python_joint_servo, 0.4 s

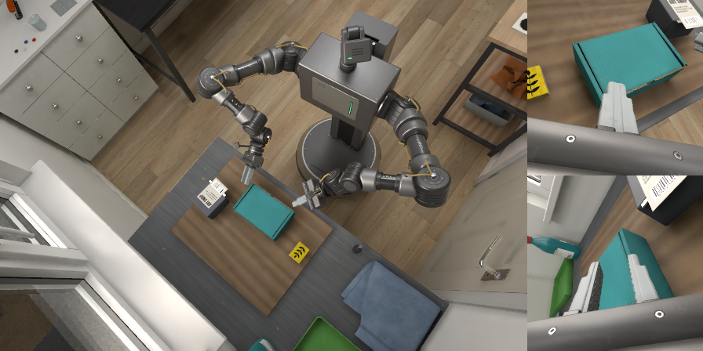R joints 113 26 -121 128 -50 -65 35, 608 -136 132, 92 20 -35, -11 -70 -71, 32. L joints 122 37 -115 123 -36 -19 -45, 580 108 180, 62 -49 -62, -62 -79 1, 0. Torso joints 639. Base. Camera 792 333 1478, -17 -29 -94, -58 80 -14
right.servo_j([1.968, 0.462, -2.104, 2.230, -0.867, -1.129, 0.619])
right.gripper.move(0.032)
left.servo_j([2.135, 0.646, -2.011, 2.138, -0.625, -0.326, -0.791])
left.gripper.move(0.000)
torso.move(0.639)
base.move(0.000, 0.000, 0.000)

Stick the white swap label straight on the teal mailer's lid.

right.servo_j([1.997, 0.371, -2.134, 2.192, -1.189, -1.061, 1.257])
left.servo_j([2.134, 0.648, -2.011, 2.138, -0.624, -0.325, -0.793])
